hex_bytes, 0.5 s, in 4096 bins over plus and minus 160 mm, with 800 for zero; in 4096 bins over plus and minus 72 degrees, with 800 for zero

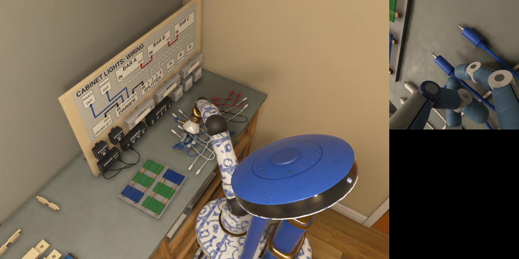R -64 1321 1033, -39 82 -43, 55 58 60, 16, tips 0 28 102, 9 4 144, -9 5 144. Base. Camera 1360, 0 76 65, 100 0 0

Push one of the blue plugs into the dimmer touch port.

82348E29A7F3848833FEC800800800800800800800800800800800800
